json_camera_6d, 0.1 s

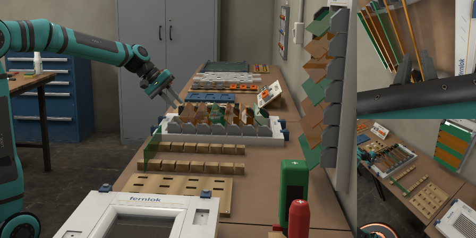R -5 -58 1656, 68 73 8, -72 64 28, 20. Base. Camera 483, -1 -97 -26
{"arm": {"position": [-0.005, -0.058, 1.656], "rotation": [-0.153, 0.252, -0.955, -0.718, 0.636, 0.283], "gripper": 0.020}, "base": [0.000, 0.000, 0.000]}

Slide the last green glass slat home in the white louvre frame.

{"arm": {"position": [-0.020, -0.050, 1.601], "rotation": [-0.153, 0.251, -0.956, -0.805, 0.529, 0.268], "gripper": 0.020}, "base": [0.000, 0.000, 0.000]}
